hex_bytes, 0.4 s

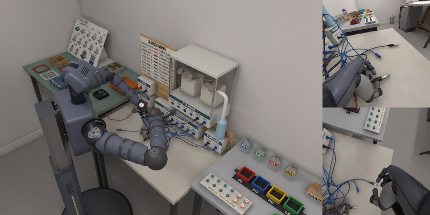R 3 1103 1151, -13 78 61, 38 61 -69, 9, tips 18 30 106, 18 64 108, 7 43 74, -10 40 66, -22 39 60. L -97 1316 1376, -26 89 -38, -82 0 58, 9, tips 17 -30 107, 18 -64 108, 6 -44 74, -10 -40 66, -22 -39 59. Base. Camera 2133, 1 61 79, 100 -1 0

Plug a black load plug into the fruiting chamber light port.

800800800800800800E728008008008008008008008008008008008008008008007948048DA800800800E6E800800800800800800800800800800800800800800800800800800
